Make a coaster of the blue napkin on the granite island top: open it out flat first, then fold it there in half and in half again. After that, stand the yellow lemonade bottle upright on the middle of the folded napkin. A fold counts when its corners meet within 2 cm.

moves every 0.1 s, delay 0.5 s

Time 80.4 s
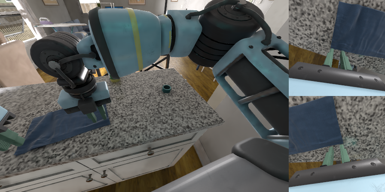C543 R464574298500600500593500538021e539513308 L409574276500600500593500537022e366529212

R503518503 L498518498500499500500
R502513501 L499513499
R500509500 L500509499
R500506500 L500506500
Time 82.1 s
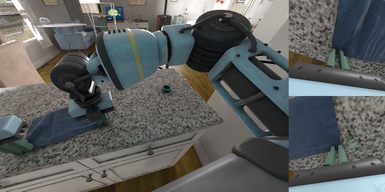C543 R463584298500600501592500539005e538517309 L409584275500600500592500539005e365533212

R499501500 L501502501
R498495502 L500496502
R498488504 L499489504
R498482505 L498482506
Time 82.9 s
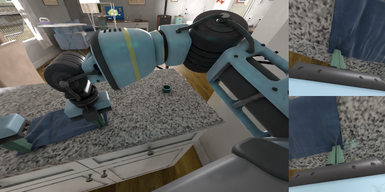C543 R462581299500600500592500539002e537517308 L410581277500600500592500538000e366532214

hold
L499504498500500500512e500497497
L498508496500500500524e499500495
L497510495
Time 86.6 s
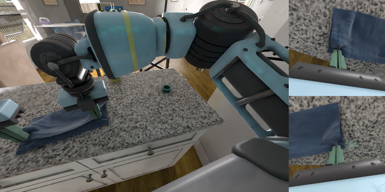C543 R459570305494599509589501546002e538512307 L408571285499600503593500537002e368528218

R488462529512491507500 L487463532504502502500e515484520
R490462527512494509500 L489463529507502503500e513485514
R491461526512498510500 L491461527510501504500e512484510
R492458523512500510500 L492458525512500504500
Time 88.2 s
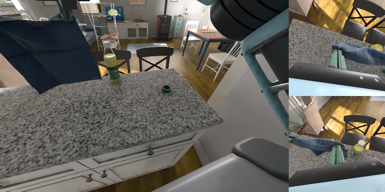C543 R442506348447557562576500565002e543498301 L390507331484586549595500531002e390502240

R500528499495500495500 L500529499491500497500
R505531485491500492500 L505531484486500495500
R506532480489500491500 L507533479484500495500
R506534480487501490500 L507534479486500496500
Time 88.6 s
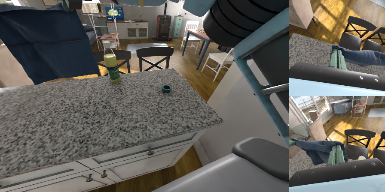C543 R438505362440540570576500565002e542503304 L385506345479576562595500532002e393504245

R506532480485501489500 L507532480489500496500
R507529478484502488500 L507529478491500496500
R508527477484502488500 L508527476491500497500e487507489
R508527476485502488500 L508526475491500497500e488505490
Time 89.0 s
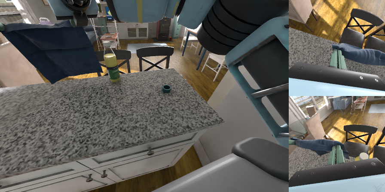C543 R439520357446554564576500564002e542505305 L387521340484587546595500532002e392507247

R509528475485503488500 L509526475491500497500
R509527474485503488500 L509526474490501496500
R508527473485502489500 L509526473490501496500
R509526474485502489500 L509525473491500497500
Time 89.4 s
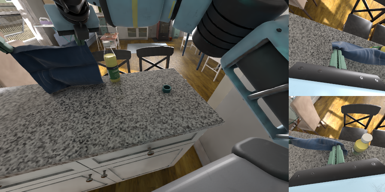C543 R442531349457574552578501562002e539507305 L390532332488593535595500532002e386512243

R510526473485502488500 L509525473491500497500
R510526472485503488500 L509525472491500497500e490509489
R509527472485503489500 L509526472491500497500e490508487
R510527472489505493500 L510527471493500498500e489510485
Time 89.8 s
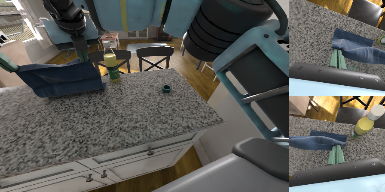C543 R446543338473589536581501559002e534509304 L393543320493597522595500532002e381516238

R510528471493507496500 L510528471496500498500e487512481
R511528470495508497500 L510527470497500499500
R511528469495508498500e509503506 L510527469498500499500
R511528468496508498500e508506506 L511529469498500499500
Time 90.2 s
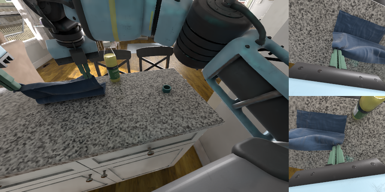C543 R450556325491599513584500555002e530513304 L398556307497600508595500532002e376520233

R511526469496509498500e506506505 L511527469497500499500
R510526469495509498500 L510525470497500499500
R510525471495508498500 L509525472498500499500
R509523473497505498500 L509524473498500499500
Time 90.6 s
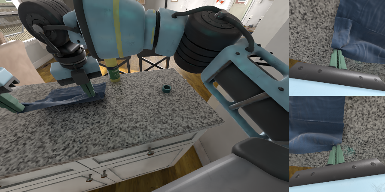C543 R455568311496600507590500544002e533516307 L402568293498600504595500532002e370526224

R508520476498502499500 L508521476
R505515485499501500500 L505515485
R502510495500501500510 L502509494500500500510
R501505500500500500508 L499504499500500500508
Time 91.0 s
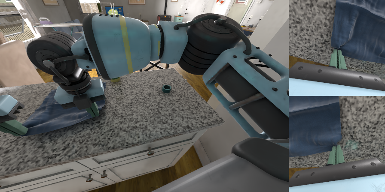C543 R459578300499600501594500534002e535519309 L406578282499600501595500532002e367531216

R503502501500500500508 L496503499500500500508
R505502502 L494503498
R506502502500500500515 L493503498499500500511
R506502503 L493503499
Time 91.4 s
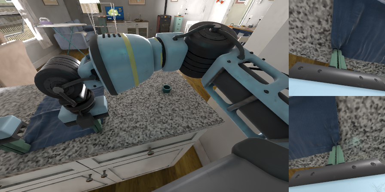C543 R461584293500600500595500531011e535522310 L409584275500600500595500532011e365534212

R505502503 L495503499
L496503499500500500500
R501499502 L497500500
R500484504 L497485503e502492503
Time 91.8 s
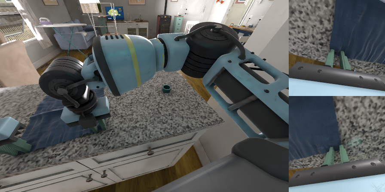C543 R463584293500600500595500531026e537522311 L407584275500600500595500532027e365535210

R498468507 L497469507e503485505
R498474505 L499474505
L500490502
hold
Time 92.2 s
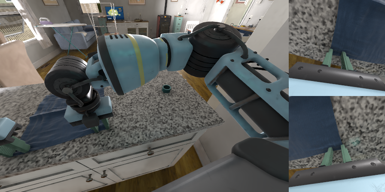C543 R464584294500600500595500531027e538522311 L406584274500600500595500532027e364535209

hold
hold
hold
R494499515505499501500 L495499515505500502500
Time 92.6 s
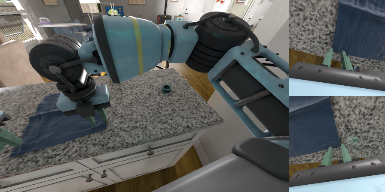C543 R464575296500600500595500531027e539518310 L405575276500600500595500532027e365531211

R487498532510499503500 L489498531510500503500
R482498543512499504500e495495496 L485498543512500504500
R480498547512500504500 L483498547512499504500
R480497550512500505500 L483497549512499504500
R480498548512499505500 L483497548513500504500e505498516
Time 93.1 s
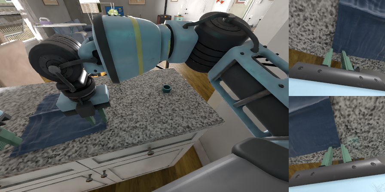C543 R463575296500600501595500532027e538517310 L405575277500600501595500532027e365531212

R483498541512499504500 L486497541513500505500
R487498532512500504500 L489497531512499505500
R493499518508500503500 L494499517
L498499506503500501500
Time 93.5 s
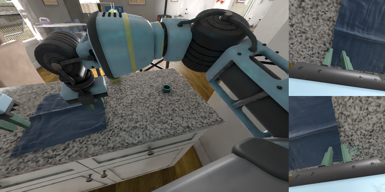C543 R455574318493598520595500533027e535517308 L397575298493598520594500533027e367531219

hold
R500500500
R499500500500499500508 L500501500500501500508
R498501499500493500500 L502502500499508500500
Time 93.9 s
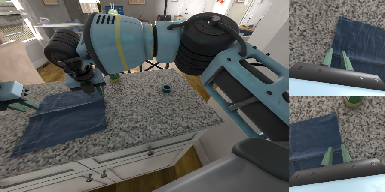C543 R449574331488593534594500533027e532518307 L393574311488593534594500534027e369531223

R497502496499486499517 L504502499499515500509
R496502495498483499500 L505502499498517500500
R495502494498482499509 L506502499498518500509
R495503494499482499500 L507502499498518500500
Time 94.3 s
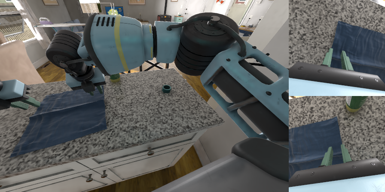C543 R449574332488593535594500534027e532518307 L393574311488593535594500533035e368531222

R495503494499483499509 L507503499498518500509
R495503494499483499500 L507503499498518500500e500500500
R495504495499483499508 L507504499499518500509e500498499
R496504495499483499500 L506504499499518500500e500502501
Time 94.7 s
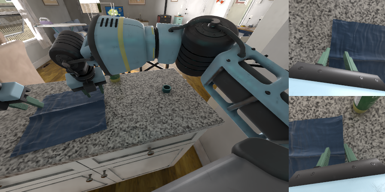C543 R447574330482594529584499555053e534520309 L395575311496594535600501509053e368532221

R497505495498483498509 L505505499498518500509e500505502
R497505497498482498500 L504506499498518500500e501503504
R498508498499484499500 L502508500498517500500
R499513499499490500500 L501512500499511500500
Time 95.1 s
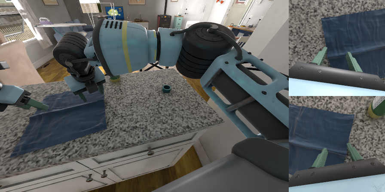C543 R445576327476595522567499574070e535523310 L398576311505595532598501482071e368533221

R500517500 L501517500
R500515500 L500515500
R500510500500500500509 L499510500500500501508
R500504500501498500500 L500504499500502500500
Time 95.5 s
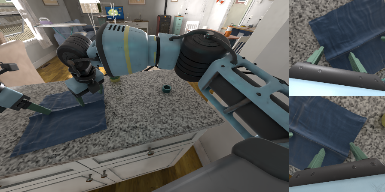C543 R444578326474596515548500588079e535526311 L399578310512595528592500460080e368534223

R500503500500496500500 L500504499499504500500
R500503501499495500500 L500504500499505500500
R500503500500495499500 L500504500500505500500
hold
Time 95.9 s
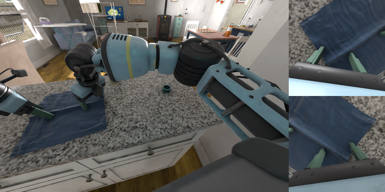C543 R444584325473596512543500590080e535529311 L400584310514595526589500453080e368536223

R499501500500500500500 L499501500500500500500
R500491500500507501500 L499492500500493501500
R500481500501514501490 L499482500501486500490
R501480501501516501500e498481495 L499480500502483500500
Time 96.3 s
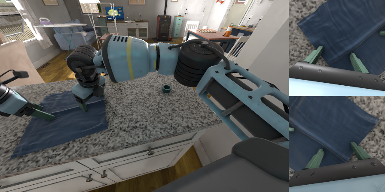C543 R444584325473595511537500593088e535530312 L400584310516595526585500448088e368537223

R501488501501516501486 L498487500501482500485
R502494504501517501500 L497493501501483500500
R503496506501517501490 L495495502502483500490e500494497
R504495506501516501500 L493495502502483500500
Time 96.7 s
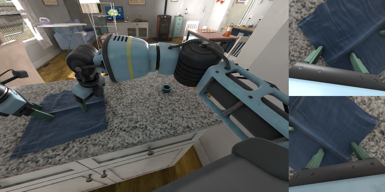C543 R444580325473595514545499589082e535527311 L400580310513595528590500456082e368535222

R505496506501516501489 L493495502501483499489
R505496507501516501500 L493497503501484499500
R505498508501516501490 L492498503502484500490
R505498507501516501500 L493498502502483500500
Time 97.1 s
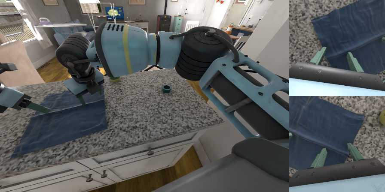C543 R445576327476594522566499575058e534522309 L398576310505595532598501481057e368533221

R504498506501516501489 L493497501502483500490
R503498505501516501500 L495498502501483500500
R503498504501515501500 L496499502501485500500
R502499503501509500500 L497499501501490500500
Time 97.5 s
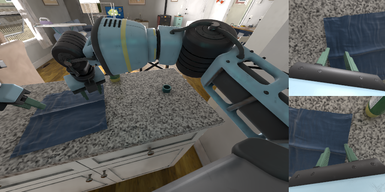C543 R447574329480594528580499559040e534520308 L395575311498594534600501503039e368532221

hold
hold
R500500500500500500500
R500501500 L500502500e500497499
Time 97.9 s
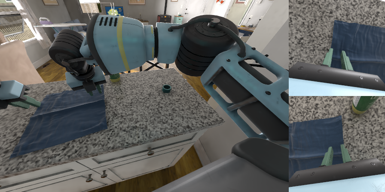C543 R448573332486593534592500538025e532518307 L393574312490593535596500528026e369531223

R500508500 L500509501
R500517501 L500516501
R501521502 L500521501
R501518502 L499518502
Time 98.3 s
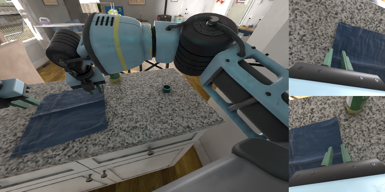C543 R449573332488593535594500533025e532518307 L392573312487593535594500534026e369531223

R500514500 L499514501
R500510500 L500510500
R500506500 L500507500
R500504500500500500494 L500504500500500500493
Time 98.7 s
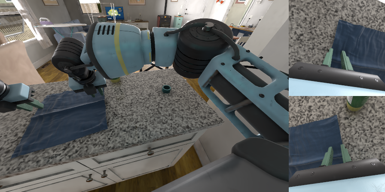C543 R449581333488593535594500534025e531521308 L392581313488593535594500533026e368533223

R499504500 L501504500
R498504500500500500490 L502504501499500500490
R497504499 L503504501
R496504499499500500497 L504504502499500500493
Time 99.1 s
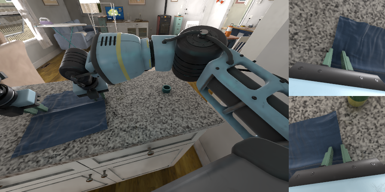C543 R449584333488593535594500534025e531523309 L392584313488593535594500533026e368535223

R494504498 L505504502
R494504498499500499495 L505504502500500499495
R495504498 L504504502
R497504499500500500500 L503504501
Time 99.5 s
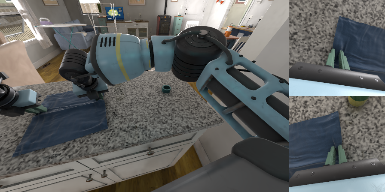C543 R448584333487593536594500533006e531524309 L393584314487593535594500534007e368535224

R498504500
R499503500
R499497500 L500497500
R499490500 L500490500
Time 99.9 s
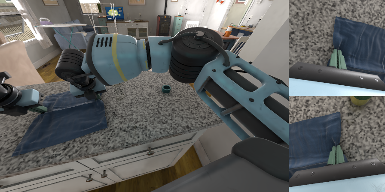C543 R446584332488593535594500533002e529524308 L395584314487593536594500534002e369535225

R499482500 L500482501e502490501
R500480499 L501480500e502487500
R500486499 L501487499e501494500
L500495500
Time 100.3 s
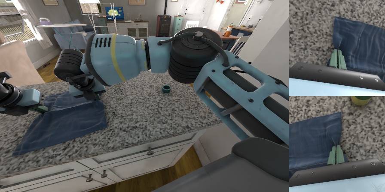C543 R446583332488593535594500533002e529524307 L395583314488593535594500534002e369535225

hold
hold
hold
hold
